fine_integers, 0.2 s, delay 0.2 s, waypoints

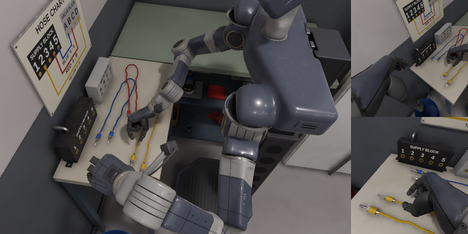R 419 97 67, 2 50 -86, 100 -4 0, 9, tips 15 30 124, 15 63 125, 6 44 75, -10 40 66, -21 39 60. L 376 369 324, 3 -27 -96, -91 40 -14, 96, tips 15 12 123, 21 -106 124, 4 -106 125, -13 -107 122, -28 -104 102. Base. Camera 236 620 909, 4 -61 -79, -99 -13 5
41940,9732,6716,-19683,-18900,-5319,857,1507,2989,12427,1518,6316,12522,621,4376,7466,-1000,3997,6562,-2146,3904,5985,37648,36917,32428,16125,-25187,3729,9600,1505,1199,12309,2109,-10567,12423,400,-10620,12530,-1253,-10691,12154,-2814,-10437,10222,0,0,0

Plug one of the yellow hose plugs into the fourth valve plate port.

42227,12110,3907,-19680,-18902,-5307,772,1515,3003,12425,1481,6369,12528,603,4363,7367,-1006,4009,6541,-2091,3928,5901,37641,36904,32436,16283,-25170,3645,9600,1505,1199,12309,2110,-10566,12423,400,-10620,12530,-1254,-10690,12154,-2814,-10437,10222,23,24,2
